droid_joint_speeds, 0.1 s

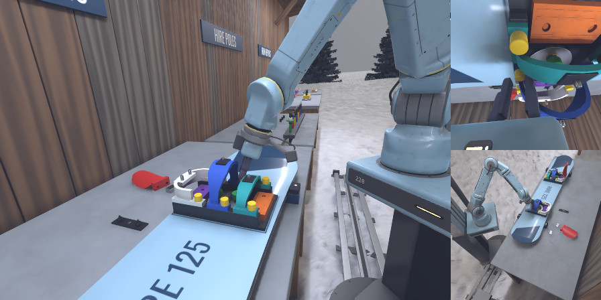R joints -26 37 -38 122 58 19 -42, 546 -54 104, 31 -15 -94, 41 91 -1, 23. Torso joints 568. Base. Camera 715 425 325, -25 -92 -30, -96 28 -7

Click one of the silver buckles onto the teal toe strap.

[-0.18, -0.07, -0.21, 0.01, -0.22, 0.14, 0.15, 0.69, 0.000, 0.000, 0.000, 0.00]
